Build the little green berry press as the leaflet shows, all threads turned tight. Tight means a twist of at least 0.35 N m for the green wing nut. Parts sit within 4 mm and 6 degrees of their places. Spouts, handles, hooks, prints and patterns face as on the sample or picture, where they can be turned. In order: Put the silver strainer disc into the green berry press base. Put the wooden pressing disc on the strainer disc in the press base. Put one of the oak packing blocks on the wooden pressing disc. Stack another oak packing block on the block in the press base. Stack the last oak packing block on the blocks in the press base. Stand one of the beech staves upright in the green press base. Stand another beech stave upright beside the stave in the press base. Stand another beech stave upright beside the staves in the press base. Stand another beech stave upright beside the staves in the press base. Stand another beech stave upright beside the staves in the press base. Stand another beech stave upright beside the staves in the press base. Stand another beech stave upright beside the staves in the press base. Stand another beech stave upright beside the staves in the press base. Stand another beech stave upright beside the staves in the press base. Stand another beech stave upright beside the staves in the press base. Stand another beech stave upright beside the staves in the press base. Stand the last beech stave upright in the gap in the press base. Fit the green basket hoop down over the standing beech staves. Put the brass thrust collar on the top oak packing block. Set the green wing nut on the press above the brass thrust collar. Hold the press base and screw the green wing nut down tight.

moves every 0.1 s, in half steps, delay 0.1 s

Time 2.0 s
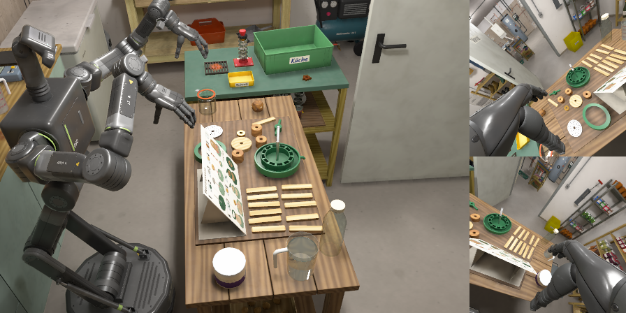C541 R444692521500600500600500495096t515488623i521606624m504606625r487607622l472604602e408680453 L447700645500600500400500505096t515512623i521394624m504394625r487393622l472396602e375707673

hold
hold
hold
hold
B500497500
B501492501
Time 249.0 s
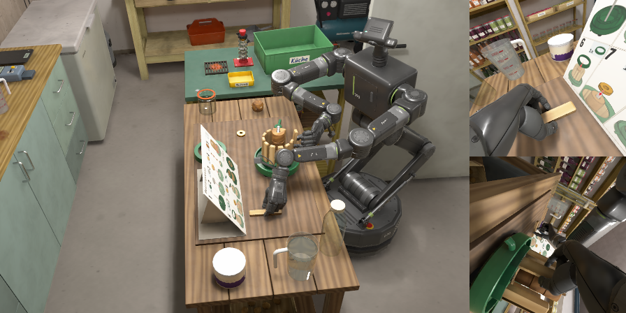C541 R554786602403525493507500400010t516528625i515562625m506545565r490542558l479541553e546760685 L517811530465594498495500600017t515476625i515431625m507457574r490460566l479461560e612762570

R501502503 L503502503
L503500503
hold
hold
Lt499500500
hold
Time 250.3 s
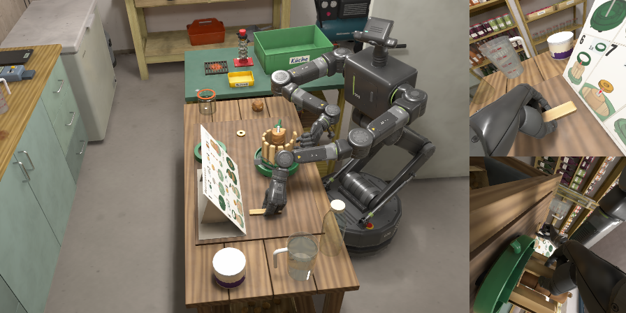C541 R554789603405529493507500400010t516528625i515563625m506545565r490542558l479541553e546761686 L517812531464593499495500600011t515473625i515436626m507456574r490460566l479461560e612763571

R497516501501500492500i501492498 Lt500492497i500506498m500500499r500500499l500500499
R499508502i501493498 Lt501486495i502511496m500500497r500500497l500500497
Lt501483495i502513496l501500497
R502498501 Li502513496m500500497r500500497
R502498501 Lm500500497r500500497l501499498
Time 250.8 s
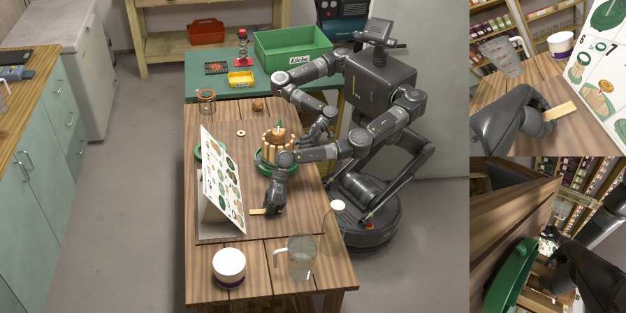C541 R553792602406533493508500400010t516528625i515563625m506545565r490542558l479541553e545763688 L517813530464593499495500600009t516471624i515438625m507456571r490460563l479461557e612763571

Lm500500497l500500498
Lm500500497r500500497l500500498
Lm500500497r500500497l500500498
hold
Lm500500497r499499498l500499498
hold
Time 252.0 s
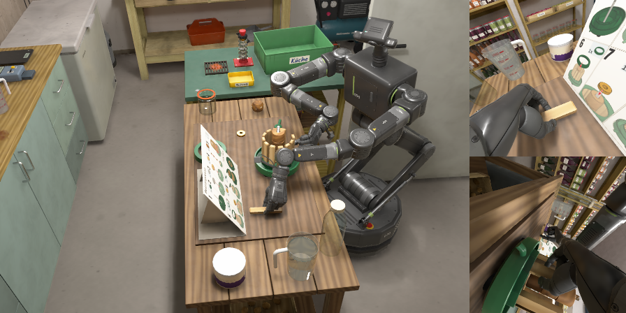C541 R553792602406533493508500400013t516527625i515564625m506545565r490542558l479541553e545763688 L518809531466594499497500600010t515471624i515437625m507455563r490459557l478459551e613761569

Ri500503500 L521438554499530480500i501507498r500499501e518466474
R506498502i500503500 L522438557497532478500t500493498m500500502e513464481
R510496501i500503500 L522440559497534478500t500491498i501509498m500500501
R518494502i499503500 L522440559495534477500t500489497i501510497m500500499r500500499
R523490506i500501500 L522438559495536477500t501491498i501509498l501500499
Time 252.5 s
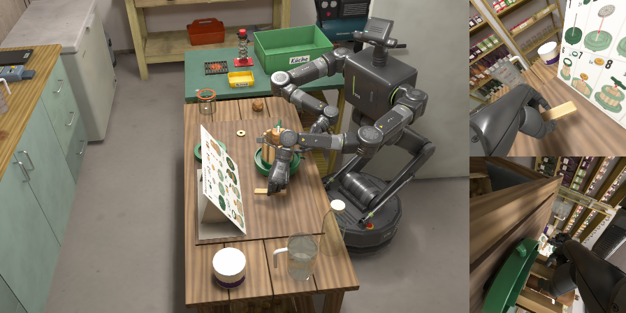C541 R554792602406533493508500400017t516524625i515567625m506545565r490542558l479541553e546763687 L523794543481598503521501598010t515471624i515437625m507455564r490457557l478459552e617753563

R531486509m500499504r500500502l500499503e503490484 L522438559493534478500t501493498i501507498
R528484516499502497500t500501499m500500506r500501504l500499504e501492490 L520438558492534480500l501500500
R520484528500504494500m500499507r500498506l500499503 L520440556490534480500m500500501
R505488544500506489500m500500502l500500502 L518440555490536480500i501506498r500500501l500500501
R490492558499506485500t499500500m500500502r500500502l500500502 L518440557488534481500m500500502
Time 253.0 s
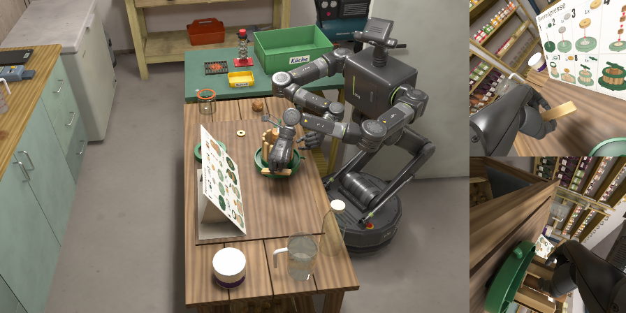C541 R560789605407535494507500400017t516525624i516569625m506544571r490542562l478540556e546762685 L529780557500600499549501587010t515471624i515437625m506455563r490457557l479459551e618745562

R476496568499508480500m500500502r500500502 L518440555487534483500
R466498573497510478500l500500502e479500584 L518440555485534482500e496458511
R457500572497512478500e480496591 L520442552485534484500
R452500570495512477500r500499501l501500501e486496599 L520444552485534484500
R446502563496512475500e491498603 L520446550484534486500
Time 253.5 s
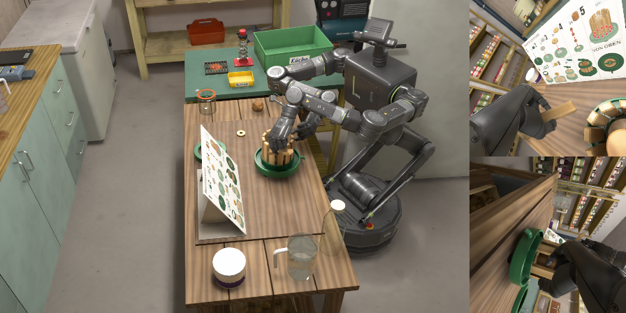C541 R554789622413550499499498400016t515525624i516569625m506543574r490541566l478540559e542763702 L534765570513598485573501569010t515471624i515436625m506455565r490457558l478459552e617735564

R442502556497512473500e498494601 L519448549481534487500
R435502547495512473500e504492595 L520452550481534489500
R431500539494512475500 L521454548481534489500
R428502530492512474500 L522462546481534489500
R424502517492512474500 L519466543480534491500
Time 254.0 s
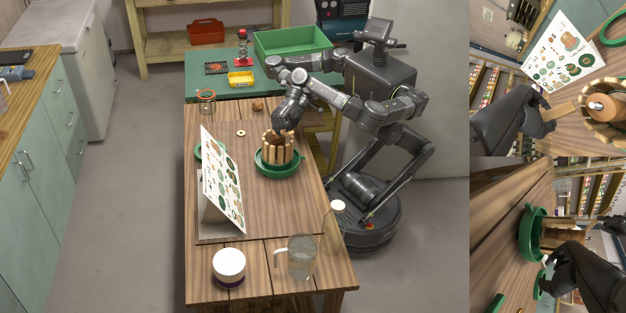C541 R539791635427568505488495401016t515525624i516569625m506543574r490540566l479540559e541761726 L539753581516592465590501544010t515471624i515436625m506455565r490457558l478459552e617727567

R418502509492512474500 L521472543479536493500
R419502501492510476500 L521480542479534495500
R436500496492508480500 L518488532482528496500
R468498495 L510494514
hold
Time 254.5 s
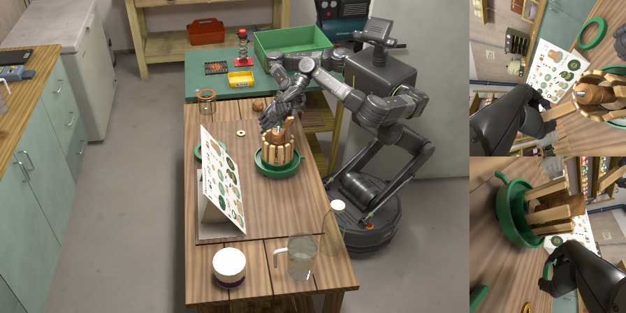C541 R520792638444582506477492403016t515525624i516569625m506543574r490540566l479540559e543760736 L543747591509583445599501517010t515471624i515436625m506455565r490457558l478459552e618723568

hold
Lt501494499i501507498
hold
hold
R503500499
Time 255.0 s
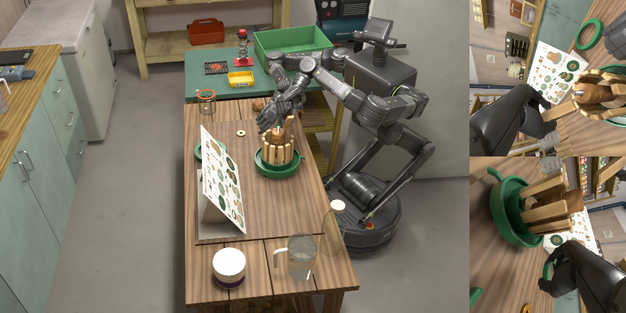C541 R519792637444583506477491403016t515525624i516569625m506543574r490540566l479540559e543760736 L543747591508583445599500515010t515471624i515437625m506455565r490457558l478459552e618723568

L505498498
hold
R504498499
L503498499
hold
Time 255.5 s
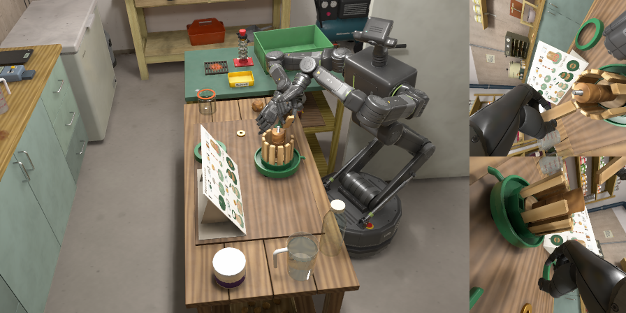C541 R519793637444583506477491403016t515525624i516569625m506543574r490540566l479540559e543760736 L543747591508583445599500515010t515471624i515437625m506455565r490457558l478459552e619723568

hold
R470498489497504490500 L510504514492514499500
R437500480493508483500e495492483 L517508529484528498500
R416502472492510480500 L523512538477534498500
R422502470492508482500 L521512535477534500500
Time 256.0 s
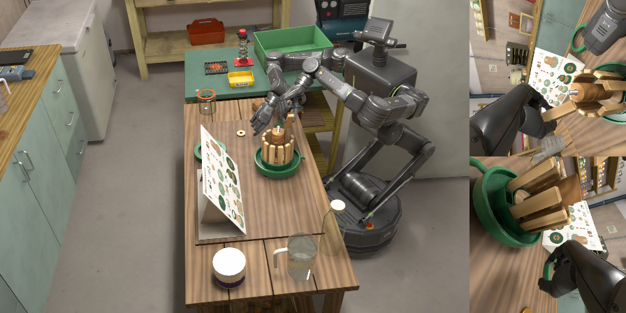C541 R511793635451587505473491404016t515525624i516569625m506543574r490540566l479540559e543760734 L544748594502579438600500503010t515471624i515437625m506455565r490457558l478459552e619723567

R434500470491508484500 L521514535478534503500
R447498475492506487500 L522516533478534503500e514498486
R464498481494504492500 L523516531480534503500
R477498488498502495500 L522514529479534505500
R490496492 L520512528479534505500
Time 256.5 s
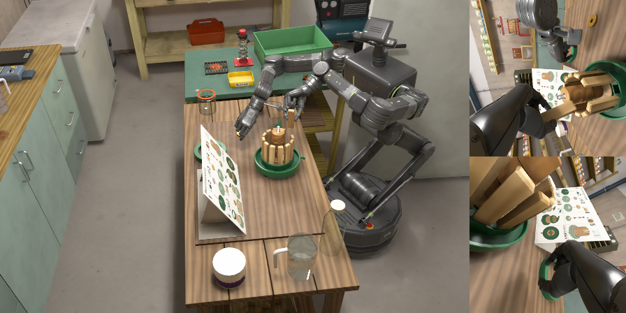C541 R497794629462593503467489406016t515525624i516569625m506543574r490540566l479540559e541760726 L549752603477564426596501471010t515471624i515437625m506455565r490457558l478459552e622723564

L520514526478536507500
L519514524480534510500
L520516522481534510500
L518516521481534510500
L519518519483534513500
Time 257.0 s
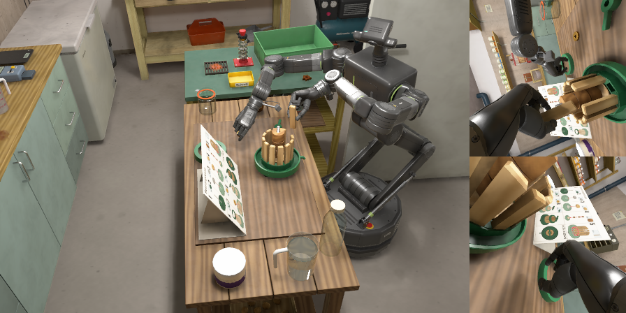C541 R496794628463593502467489406016t515525624i516569625m506543574r490540566l479540559e541760725 L551755609453549426585500447010t516471624i515437625m506455565r490457558l478459552e625725560

L517522517482534515500e525518473
L515532516485534514500
L514552514487530512500
L513574511489526513500
L509590505490522511500e507574479
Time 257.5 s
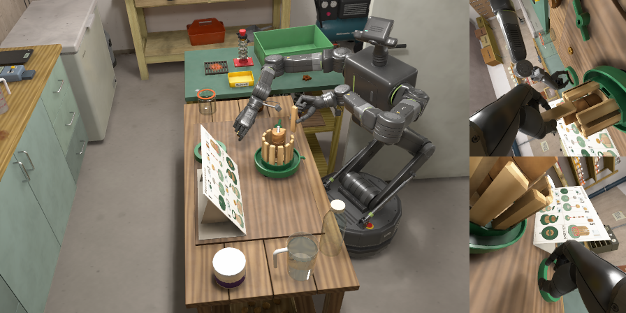C541 R497794628463593502467489406016t515525624i516569625m506543574r490540566l479540559e541760725 L554764613429533437566500425010t516471624i515437625m506455565r490457558l478459552e630731554

L502592501492520510500e510572483
L491576495495514507500
L485552488496508505500
L483528488
L487514489
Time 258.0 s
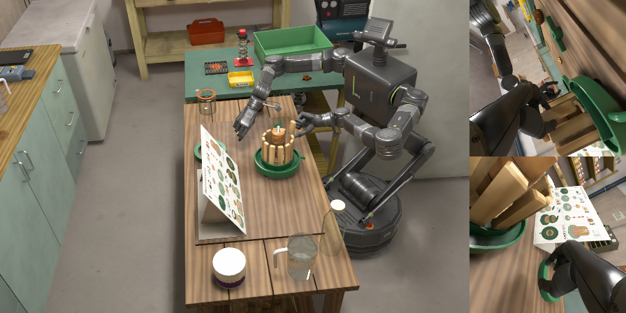C541 R497794628463593502467489406016t515525624i516569625m506543574r490540566l479540559e541760725 L552782613420525445557500418010t516471624i515437625m506455565r490457558l478459552e632747550

hold
hold
hold
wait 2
Rt500499501i500502501m500500502
Rt500491502i501511502m499501512
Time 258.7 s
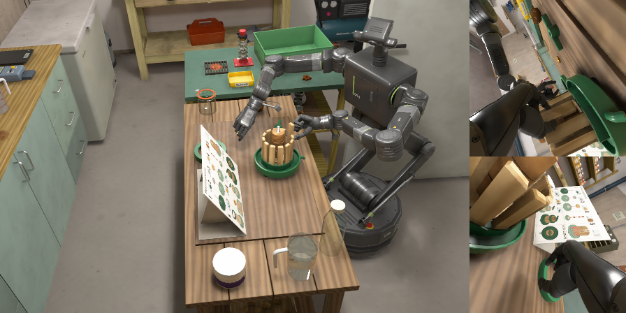C541 R497794628463593502467489406017t515525624i516569625m506543574r490540566l479540559e541760725 L550783612420525445557500417010t516471624i515437625m506455565r490457558l478459552e633748549

Rt500479502i503524502m498513534
Rt500470499i504527499m498539546
Rt500472497i506525497m500559537
Ri506515497m502546517
Rm502526502
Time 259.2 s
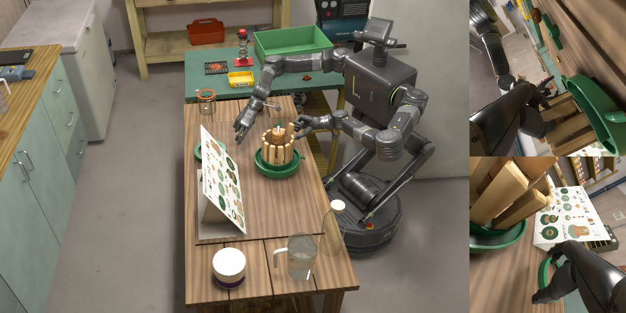C541 R497794628463593502467489406088t515492624i521602625m505589625r490540566l479540559e541760725 L550783612420525445557500418010t516471624i515437625m506455565r490457558l478459552e633748549

Rm501511499
R502498501m500506500
Rt500501500i500498500m500497500
R494500504499502497500t500506501i500493501m500489500 L502500501
R482502508496502494500t500512501i500488501m500487500
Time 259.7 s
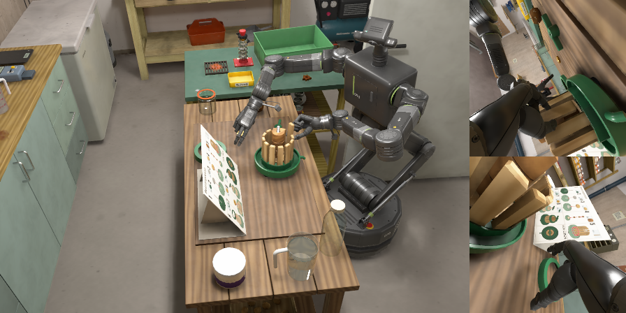C541 R496794628463593502467489406096t515489623i524604625m506603625r490540566l479540559e541760725 L550783612420525445557500418010t516471624i515437625m506455565r490457558l478459552e633748549

R460506516493506489500t500515501i500486501m500487501 L502504501
R441508523490508481500t500513500i500488500m500487500 L501504503
R422512529485510476500t500512500i500489500m500488500 L501508503
R411516534484510473500t500513500i500489500m500488500 L502508501
R413518535483512475500t500513500i500488500m500488500 L502510501
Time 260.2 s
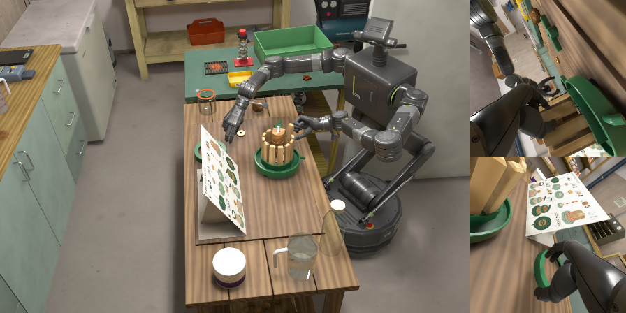C541 R483797633477597496459487410060t515509624i524585626m506582625r490540566l479540559e541761725 L550785612420525445557500418010t516471624i515437625m506455565r490457558l478459552e632749549

R423514530485510478500t500511500i500488500m500488500 L502508501
R441508523487508483500t500509500i500490500m500495500
R460504516491506488500t500502500i500494500m500496500 L503500499
R482502508t500503500i500497500
Rt500501500i500498500
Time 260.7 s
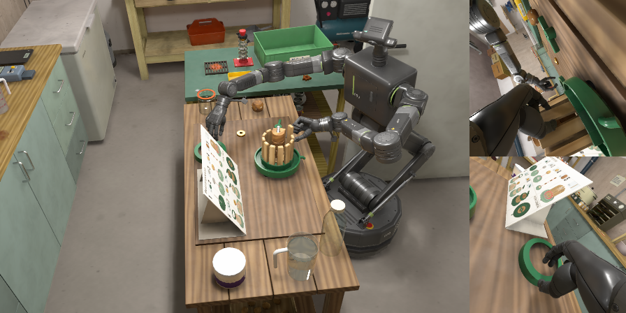C541 R468801639492599486451484414033t515522624i524569626m506570625r490540566l479540559e541763717 L550787612420525445557500418010t515471624i515437625m506455565r490457558l478459552e632751550

R502496501t501506499i500496499m500497499r500500498l500500499
Rt500501500i500499500m500499500r499500500l500499500
Rt500501500i500501500
Rm500501500r500500501
Rm500501500
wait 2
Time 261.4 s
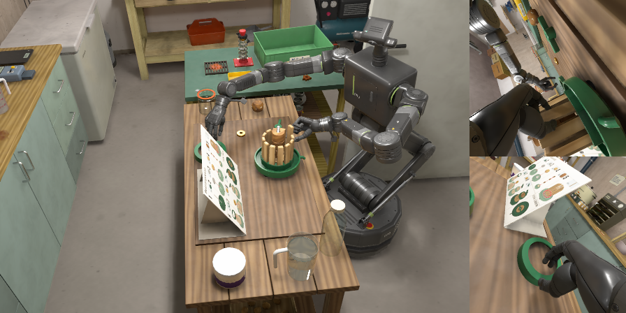C541 R468801639492599487451484415029t515524624i524569625m506569625r490540566l479539559e541763717 L550787612420525445557500418010t515471624i515437625m506455565r490457558l478459552e632751550

hold
hold
R502496501
hold
hold
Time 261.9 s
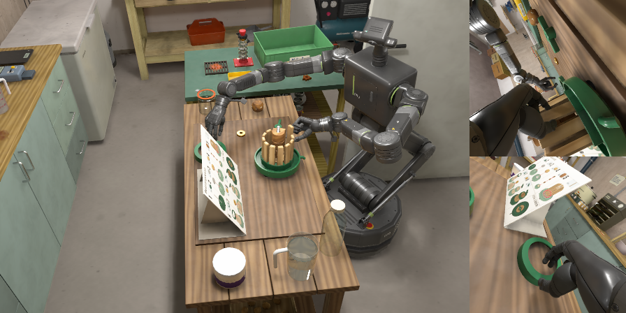C541 R467801639492599487450484415029t515524624i524569625m506569625r490540566l479539559e541763717 L550787612420525445557500418010t515471624i515437625m506455565r490457558l478459552e632751550

hold
R503502499 L502502501
R503512499 L503506499503500499500
R504526501 L501512498504500495500
R504536501 L499514497505500493500
R502538501e503514497 L497518497505500493500e500498500
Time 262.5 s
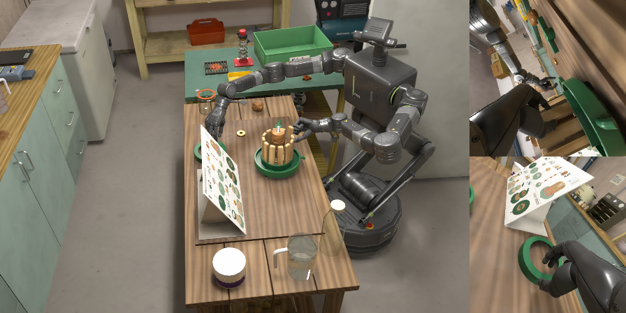C541 R468804639492599487450484415029t515524624i524569625m506569625r490540566l479539559e541766717 L550788612421527445557500418010t515471624i515437625m506455565r490457558l478459552e632752549

R502534501e502510494 L499518497505500493500
R502522501498500499500 L499512497504500495500
R504512499 L500506500
R503502499
hold
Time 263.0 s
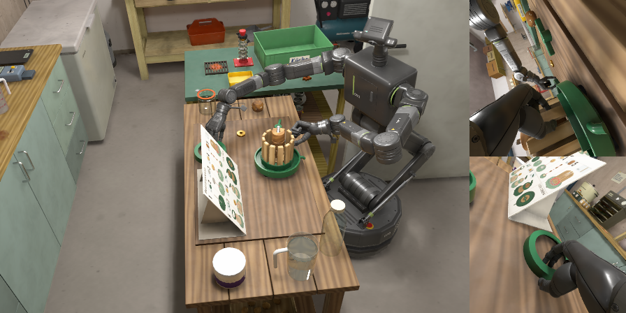C541 R468811640492599486450484415029t515524624i524569625m506569625r490540566l479539559e542767717 L549792612422532446557500418010t515472625i516437625m506455565r490457558l478459552e632752550

hold
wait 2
Rt500505500i500495500m500496500 Lt500496499i500503499
Lt500499500i500500501
Rt500505500i500495500m500495500 Lt500501500i500499500
Rt500504500i500494500m500495500 Lt500501500i500498500
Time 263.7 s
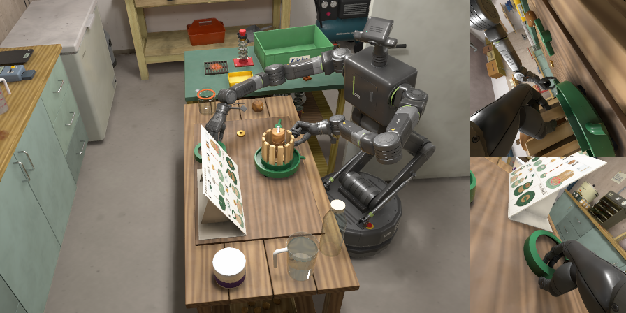C541 R468811639492599486450484415023t515528624i524565626m506566625r490540566l479539559e542768716 L549792612422532446557500418011t515472625i515437625m506455565r490457558l478459552e632752550

R502498501t500504500i500495500m500495500 Lt500502500i500497500
Rt500499500i500494500m500495500 Lt500503500i500496500
Ri500498500m500495500 Li500495500
Rt500507498i499496499m500498499 Lt500504500i500494501
Rt501518495i498493497m500496497r500500497l500501498 Li499494501
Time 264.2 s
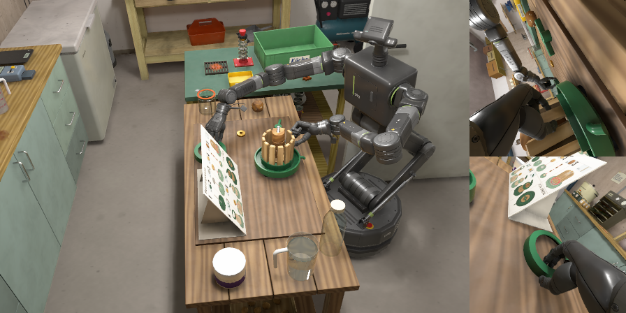C541 R467811639492599486450484415016t515529625i524560626m506560626r490540566l479539559e542768716 L549792612422532446557500418012t516473624i516437624m506455565r490457558l478459552e632752550

Rt503527490i498489495m500492495l501500497 Li499493501
R503492499t503526490i498488495m499490495r500500497l501501497 Lt500505500
R503484499t503524491i498487495r500500497l501501498 L504498501i499492501
R506466500499498502500t502522492m499490495r500500497l500500498 L509496503i499491502
R514446503r500500497l500500498 L514494507t499506501
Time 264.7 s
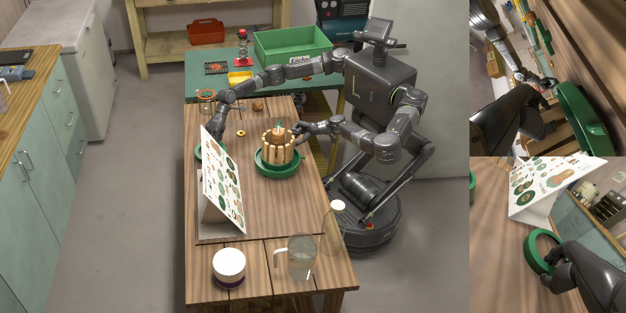C541 R468811639493599486450485415010t515535623i524559625m506559624r490540563l479540556e542767716 L549792612422532446557500418013t516474624i516437624m506455565r490457558l478459552e632752550

R528422504499496502500t504521492r500500497l500500498 L519490511i499492502
R542408507497492501500 L524486515t499503501i499494501
R554398509497490501500r500501497l500501498 L526478516501500498500t500499500i500499500
R561398509498488499500e500462542 L526466509t500497500i500504499m500501504r500500502l501502503
R568398505498486499500 L521454501503500497500t500496500m500501506r500503504l500501503
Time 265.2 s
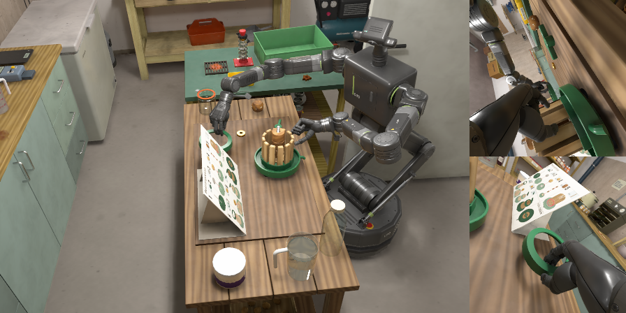C541 R475794641492599486455484412009t514535623i523559625m506559624r491540559l479540553e541761724 L554790615422533447557500418023t515479625i515427626m506455565r490457558l478459552e632751550

R574406501498484499500t505521492i498487495r499501499l500501499 L519444490503498497500m500501507r500503504l501502504e519452490
R582412495500484500500 L512436479504498495500i500501500m500500502r500501502l500501505e527442489
R590420492500482500500 L507432469505498493500m500500502r500500502e539440486
R594426487498480499500r500502499 L505438457507496492500m500500502r500500502e552446480
R594426480498480499500 L504446446508496490500
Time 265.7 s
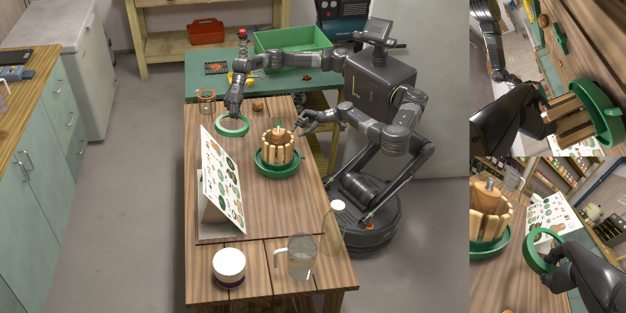C541 R493772641494599486466485407008t514535623i524558625m506558624r490541557l478542551e542753732 L557777612424537447557500418017t515476625i515431625m506456571r490460562l478461558e637740547

R592426473498480499500 L503462437508496488500m500500502r500500502
R591426466498480499500 L505476427511494487500r500500502
R589436458498478499500 L503492425511494487500
R588450451498478499500 L503506425511494487500r500500501
R588470444498478499500 L503522431509496486500
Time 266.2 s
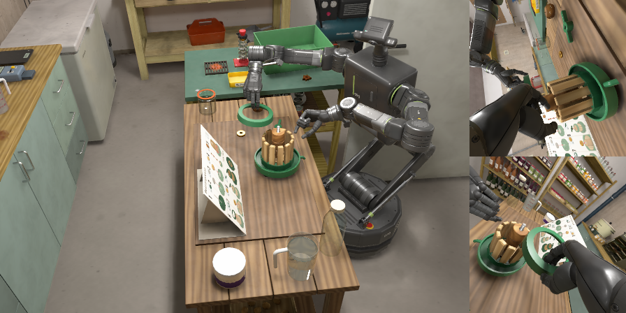C541 R515755634497599485483484403008t515535623i524558625m506558624r490543556l478542551e541747730 L558769596431549447561500421017t515476625i515431625m507457574r490460565l478461559e653732541

R583496440498480499500e495494460 L504536436508496488500
R568520446497484501500 L503546444508496490500
R551538459497488501500 L503554450508496490500e522516493
R530548477498492499500 L501552460507496492500
R514554490 L501546468506496494500
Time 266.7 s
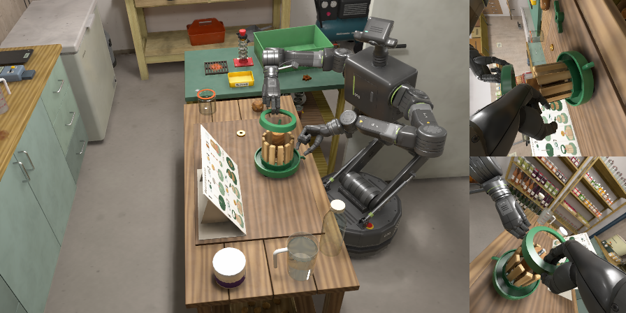C541 R534756620499599484498484401007t515536623i524558625m506557624r490543556l478542551e540746721 L558779580438559449564500423017t515476625i515431625m507457574r490460566l478461559e663735538

R504548499 L502536477
R501536503 L502522484
R501518503 L503510492501500498500
L503504499
hold
